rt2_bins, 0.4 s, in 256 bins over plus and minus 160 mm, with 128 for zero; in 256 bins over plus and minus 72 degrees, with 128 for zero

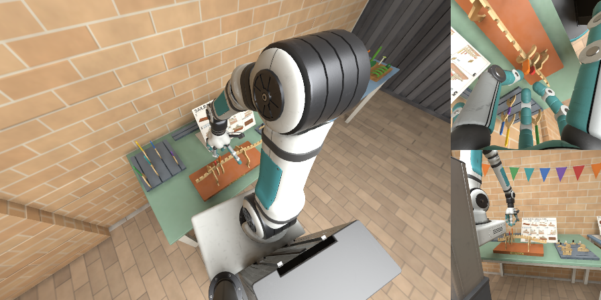R 417 3 258, 0 2 -100, -19 98 1, 23, tips 0 -20 146, 113 -37 129, 12 16 146, -11 16 147, -112 -36 129. Base. Camera 6 157 913, 51 -23 -83, -41 -91 0

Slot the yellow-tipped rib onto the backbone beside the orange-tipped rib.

0 129 128 128 128 128 128 218 128 128 128 128 128 128 128 128 128 128 128 128 128 128 128 149 125 128
